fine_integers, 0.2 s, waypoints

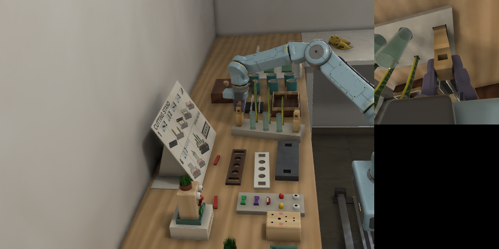R 620 -314 109, 0 0 -100, 97 -22 0, 21. Camera 439 1421 959, 22 -86 -46, -98 -19 -11
62010,-31443,10884,-24556,-19579,14,2122

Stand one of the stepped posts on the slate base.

62009,-31447,12484,-24554,-19576,1,1160
